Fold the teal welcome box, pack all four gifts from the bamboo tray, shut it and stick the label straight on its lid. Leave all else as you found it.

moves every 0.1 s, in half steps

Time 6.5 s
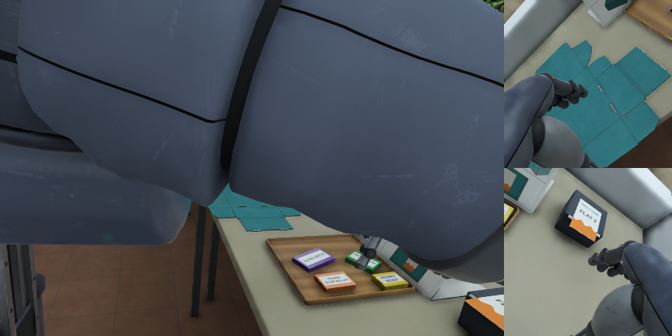C517 R560561359500600500599500517096t515488623i521606624m504606625r487607622l472604602e559513277 L473554492500600500402500483096t515512623i521394624m504394625r487393622l472396602e407545438

hold
R500494500 L500494500
R500482500e500482500 L500482500e500482500
R500464500e500464500 L500466500e500464500
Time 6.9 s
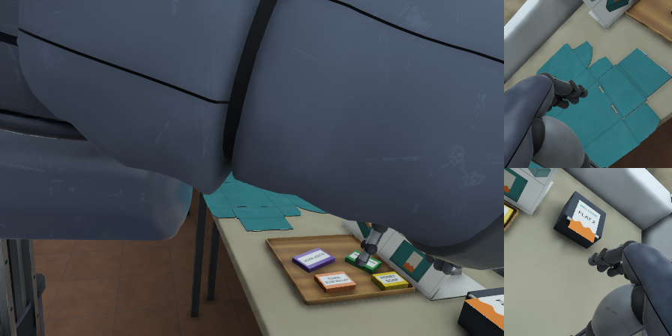C517 R561558359500600500599500517096t515488623i521606624m504606625r487607622l472604602e559512277 L473551493500600500402500483096t515512623i521394624m504394625r487393622l472396602e407544438

R500452500e500454500 L499452498e500454500
R499446498e500452500 L499446498e500454504
R499452498e500454500 L500450500e499456503
R500458500e500458500 L500458500e500458500
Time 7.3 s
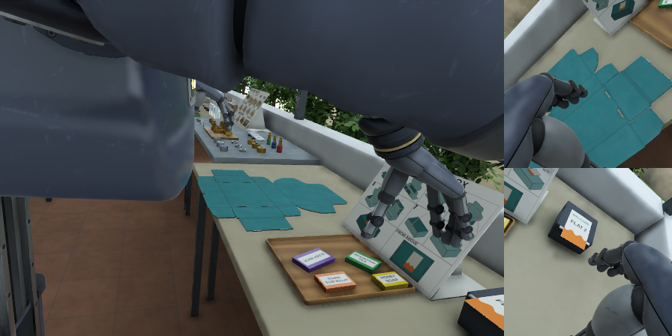C517 R560548359500600500599500517096t515488623i521606624m504606625r487607622l472604602e559502277 L473541492500600500402500483096t515512623i521394624m504394625r487393622l472396602e407534439

R500462500e500460500 L500462500e501460497
R500470500e497464499 L500470500e499462494
R500486500e499480498 L500484500e499478494
hold
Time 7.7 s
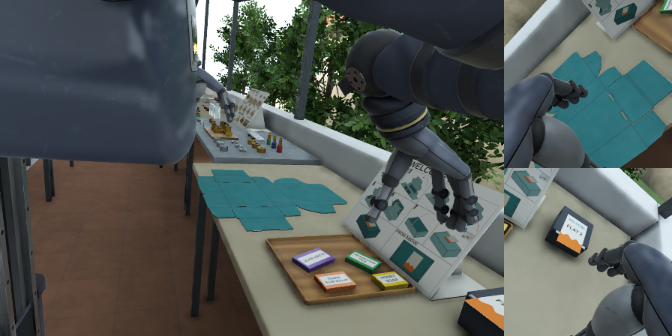C517 R560543359500600500599500517096t515488623i521606624m504606625r487607622l472604602e559495277 L473536492500600500402500483096t515512623i521394624m504394625r487393622l472396602e407527438

hold
hold
R500498500
L504502495
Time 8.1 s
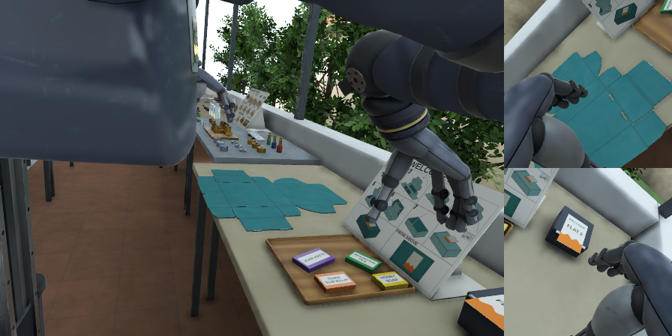C517 R560543359500600500599500517096t515488623i521606624m504606625r487607622l472604602e559495277 L473536492500600500402500483096t515512623i521394624m504394625r487393622l472396602e407527438

L542516473500508504500
L588534449501518509500
L614542434502524511500
L616544428503526510500
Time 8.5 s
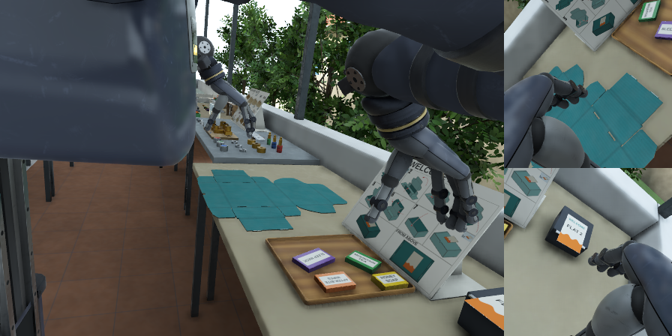C517 R560543359500600500599500517096t515488623i521606624m504606625r487607622l472604602e559495277 L488542483494600501400494493096t515512623i521394624m504394625r487393622l472396602e411528442

L611544424502526508500
L604542417501524509500
L596542407501524509500
L590544399502524508500
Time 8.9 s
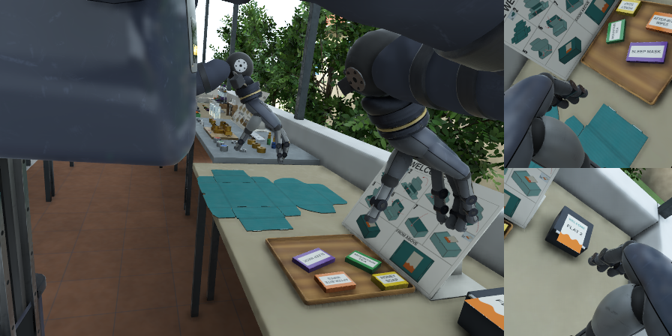C517 R560543359500600500599500517096t515488623i521606624m504606625r487607622l472604602e559495277 L513553463486599504402486514096t515512623i521394624m504394625r487393622l472396602e421527452

L580544391502524508500
L569542384501524509500
L560540380500522507500e581516520
L556540377500522507500e589534502
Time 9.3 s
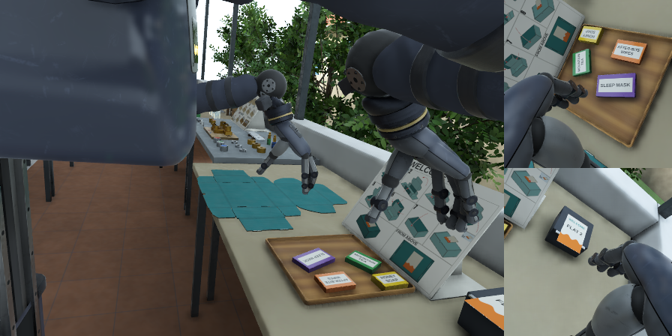C517 R560543359500600500599500517096t515488623i521606624m504606625r487607622l472604602e559495277 L527562439480598508407478530096t515512623i521394624m504394625r487393622l472396602e437527459

L554540374500522507500e599550484
L553538379500522507500e599554468
L534524420500514504500
L514508469
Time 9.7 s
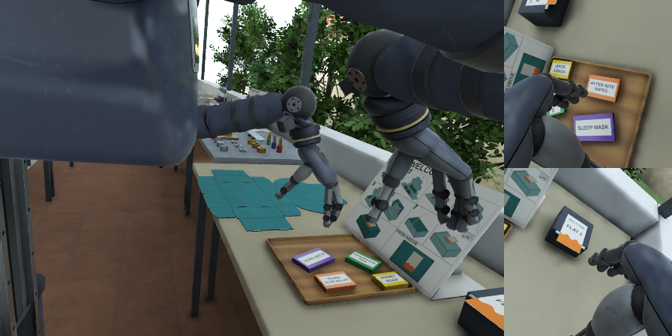C517 R561543359500600500599500517096t515488623i521606624m504606625r487607622l472604602e559495277 L535568418476596512413473541096t515512623i521394624m504394625r487393622l472396602e456536455

hold
L497500502
hold
hold
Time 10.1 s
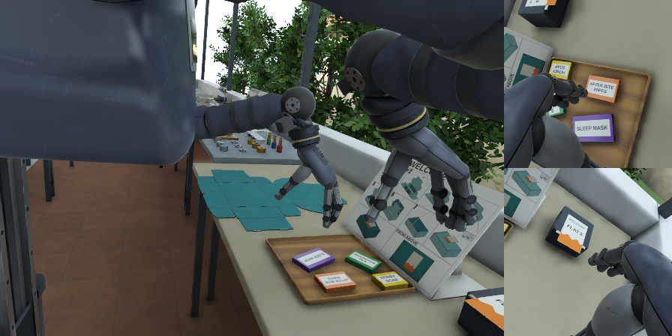C517 R560543359500600500599500517096t515488623i521606624m504606625r487607622l472604602e559495277 L535568419477597511413474541096t515512623i521394624m504394625r487393622l472396602e456537454

B500500501
B500500505
B500500511
B500500519
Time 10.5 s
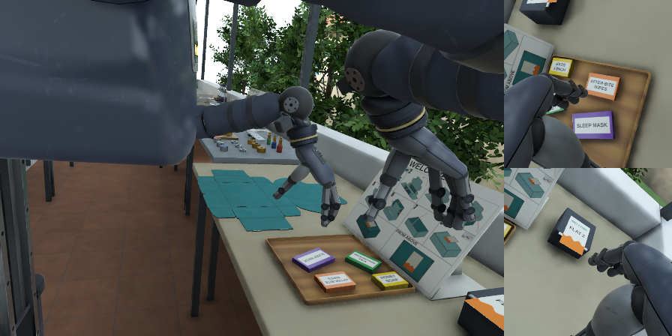C517 R560543361500600500598500519096t515488623i521606624m504606625r487607622l472604602e560495279 L534568420476597511412474539096t515512623i521394624m504394625r487393622l472396602e454537454

B500500525
B500500531
B500500537
L498500501 B500500543
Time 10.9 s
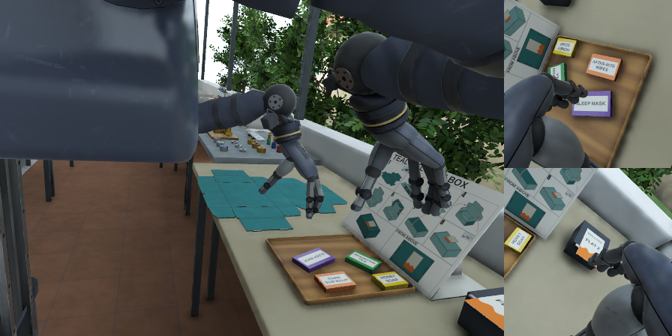C517 R557543372500600500596500529096t515488623i521606624m504606625r487607622l472604602e565495288 L525568428475597508408474531096t515512623i521394624m504394625r487393622l472396602e444537454

B500500548
R499500503 B500500553
B500500559
B500500563
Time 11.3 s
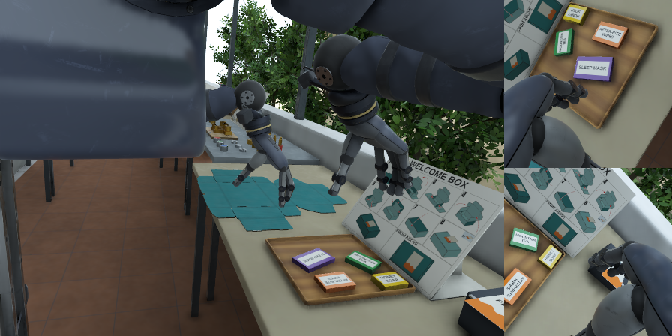C517 R551543389500600500590500544096t515488623i521606624m504606625r487607622l472604602e571495307 L510569439474597504405474515096t515512623i521394624m504394625r487393622l472396602e426537451

B500500567
B500500571
L497498499 B500500575
B500500578
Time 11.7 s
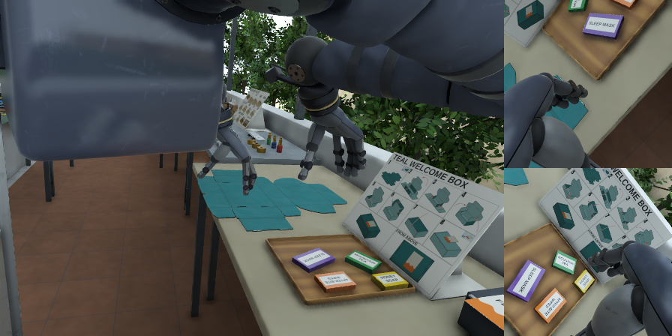C517 R538543409500600500578500562096t515488623i521606624m504606625r487607622l472604602e575495333 L487568449474597499404474494096t515512623i521394624m504394625r487393622l472396602e403537444

R498498501 B500500581
L500500500 B500500583
B500500584
R499500498 B500500586
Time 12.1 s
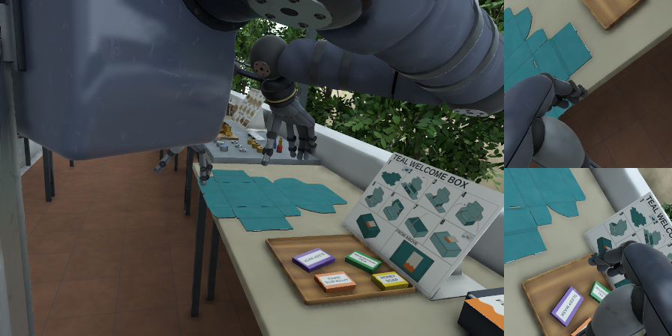C517 R521543426500600500563500578096t515488623i521606624m504606625r487607622l472604602e573495363 L462568454475597493407474474096t515512623i521394624m504394625r487393622l472396602e379537429

B500500587
B500500587
B500500586
B500500586
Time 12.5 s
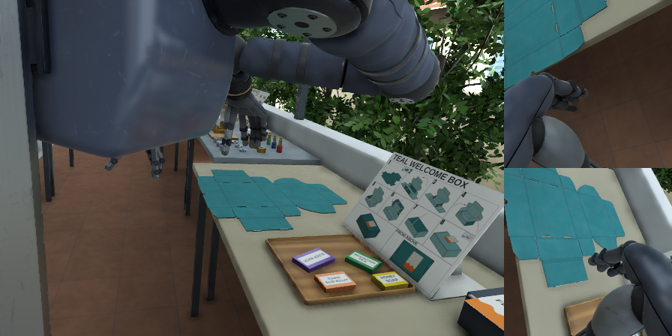C517 R496543441500600500541500591096t515488623i521606624m504606625r487607622l472604602e563495393 L433568453478597487417474451096t515512623i521394624m504394625r487393622l472396602e359537407

B500500585
B500500583
B500500581
B500500578
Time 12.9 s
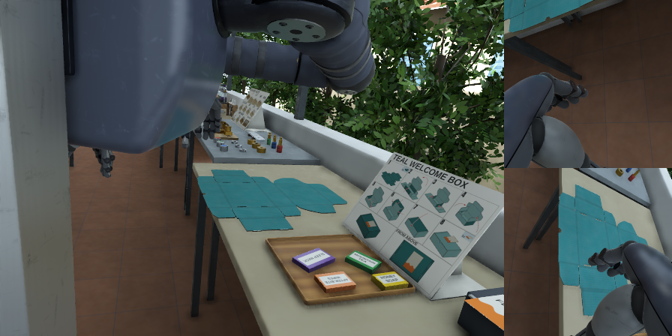C517 R467543449500600500514500599096t515488623i521606624m504606625r487607622l472604602e546495419 L402568443482597481434474430096t515512623i521394624m504394625r487393622l472396602e345537382

B500500575
B500500572
B500500568
B500500563
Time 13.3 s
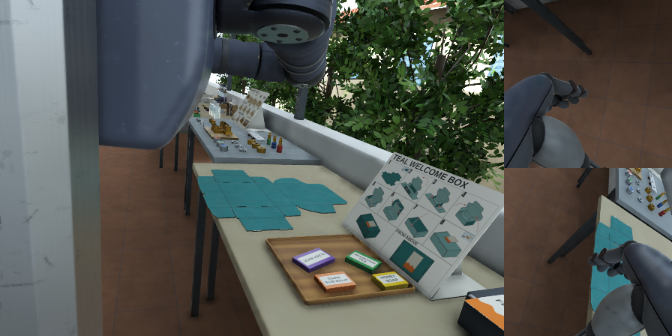C517 R443543450500600500493500600096t515488623i521606624m504606625r487607622l472604602e527495438 L382568431487597478450474417096t515512623i521394624m504394625r487393622l472396602e338537358

B500500558
B500500554
B500500548
R503500501 B500500542
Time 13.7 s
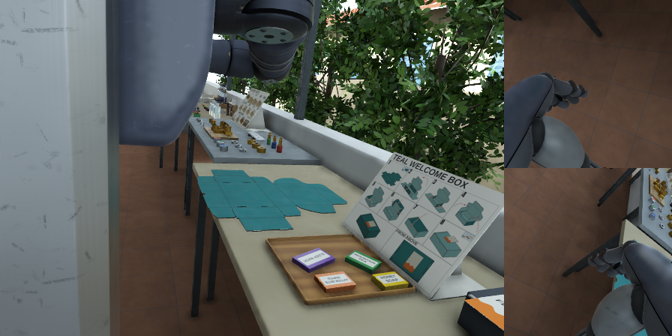C517 R426543447500600500478500598096t515488623i521606624m504606625r487607622l472604602e510495449 L368568419490597476463474411096t515512623i521394624m504394625r487393622l472396602e337537339

B500500537
L503500501 B500500531
B500500525
B500500518
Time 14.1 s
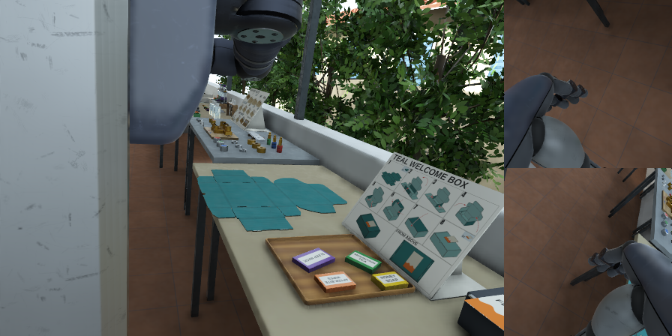C517 R417543444500600500470500595096t515488623i521606624m504606625r487607622l472604602e500495454 L362568411492597475471474408096t515512623i521394624m504394625r487393622l472396602e338537329

B500500512
R503500501 L501500502
B503500501
B508500500
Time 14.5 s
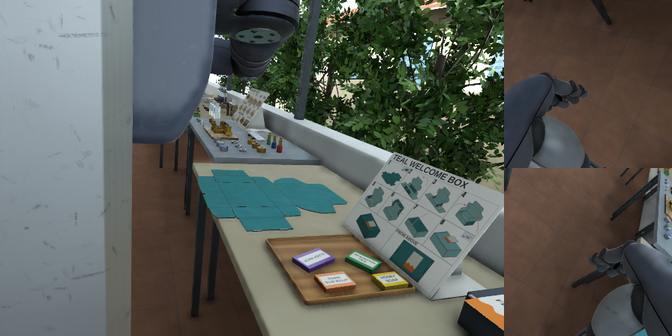C517 R416543444500600500468500595096t515488623i521606624m504606625r487607622l472604602e497495455 L361568410493597475473474407096t515512623i521394624m504394625r487393622l472396602e338537327

B515500500
B522500500
B530500500
B536500500
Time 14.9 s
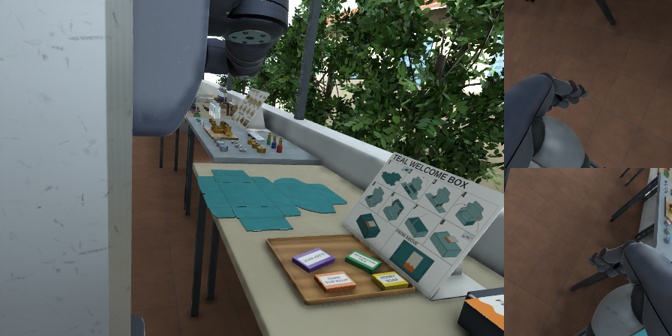C517 R412543454500600500468500595096t515488623i521606624m504606625r487607622l472604602e494495464 L357568420493597475473474407096t515512623i521394624m504394625r487393622l472396602e335537335

B542500500
B548500500
B553500500
L499500503 B557500501
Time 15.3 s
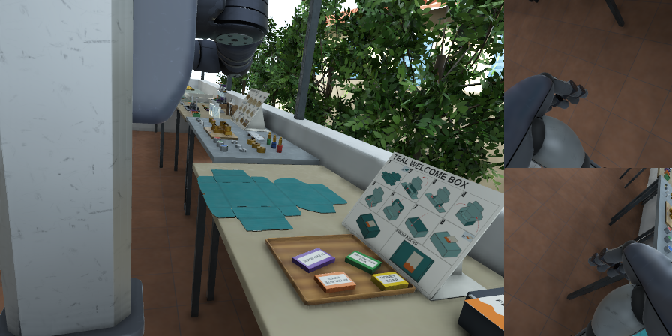C517 R406543474500600500468500595096t515488623i521606624m504606625r487607622l472604602e488495482 L351568440493597475473474407096t515512623i521394624m504394625r487393622l472396602e328537354

B562500501
B566500501
B569500501
B571500501
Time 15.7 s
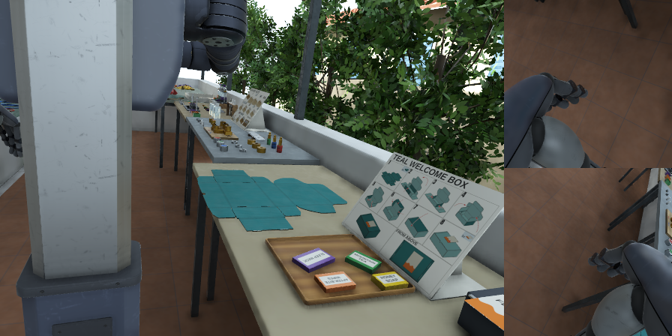C517 R396543501500600500468500595096t515488623i521606624m504606625r487607622l472604602e479495509 L341568467493597475473474407096t515512623i521394624m504394625r487393622l472396602e320537380

B572500501
B573500501
B574500501
B574500501
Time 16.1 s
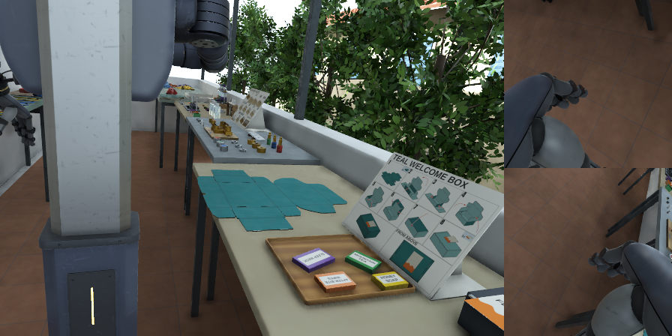C517 R385543531500600500467500595096t515488623i521606624m504606625r487607622l472604602e468495539 L331568497493597475473474407096t515512623i521394624m504394625r487393622l472396602e309537409

B572500501
B570500501
B568500501
B565500501
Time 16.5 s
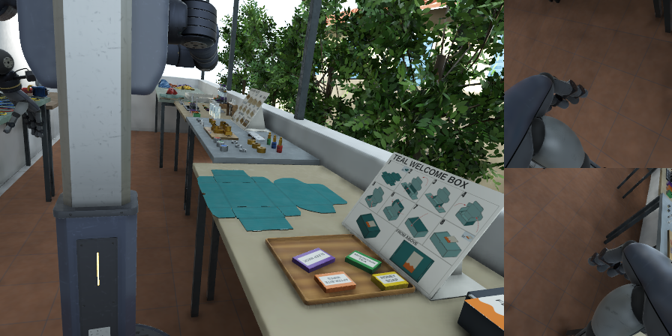C517 R375543560500600500467500594096t515488623i521606624m504606625r487607622l472604602e458495567 L321568525493597475473474407096t515512623i521394624m504394625r487393622l472396602e299537438

B561500500
B556500500
B551500500
B546500501
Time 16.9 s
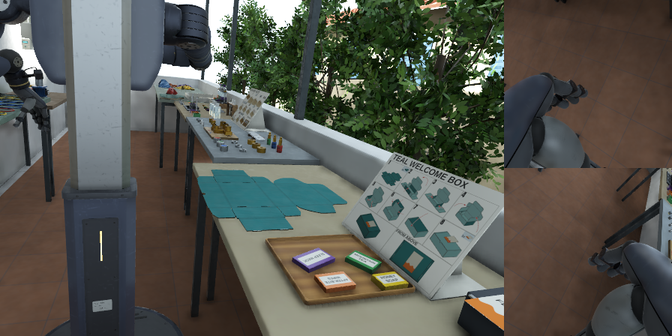C517 R368543582500600500467500594096t515488623i521606624m504606625r487607622l472604602e450495591 L313569547493597475473474407096t515512623i521394624m504394625r487393622l472396602e291537461

B541500501
B535500501
B528500500
B520500500
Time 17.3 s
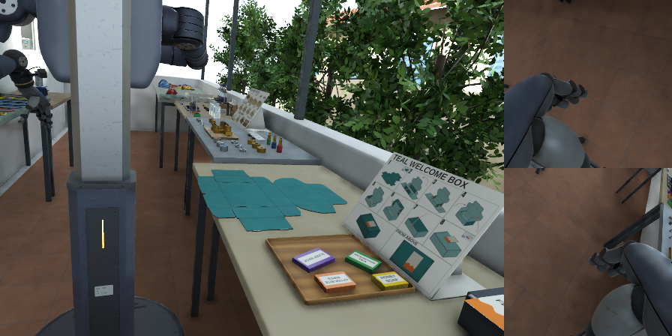C517 R363543595500600500467500594096t515488623i521606624m504606625r487607622l472604602e444495605 L308569561493597475474474407096t515512623i521394624m504394625r487393622l472396602e286537475

B513500500
B507500500
B502500498
B500500492
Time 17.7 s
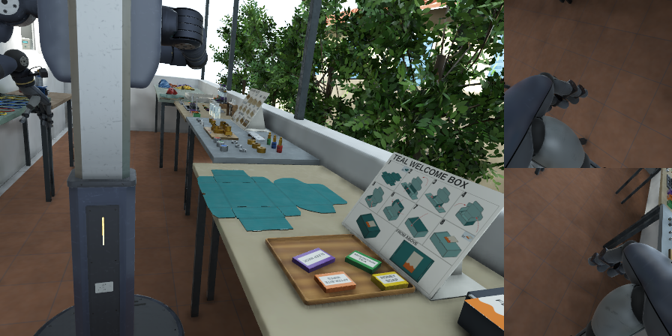C517 R362543597500600500467500594096t515488623i521606624m504606625r487607622l472604602e443495609 L308568563493597475473474407096t515512623i521394624m504394625r487393622l472396602e285537479

B499500485
B500500477
R503500501 L502500503 B500500471
B500500464
